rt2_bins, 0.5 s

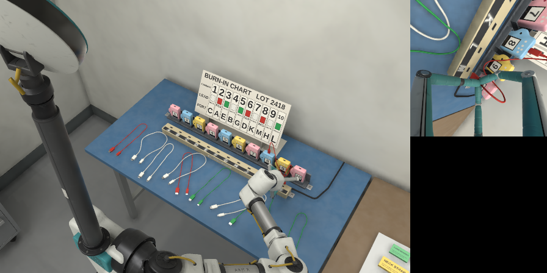R 759 -240 841, 68 -4 -73, 73 3 68, 0, tips 0 -3 165, 7 3 168, -7 3 167. Base. Camera -230 -603 2300, 51 41 -75, 58 -81 -4

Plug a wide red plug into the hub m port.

0 128 129 126 132 126 123 254 128 128 128 128 128 128 128 128 128 128 128 128
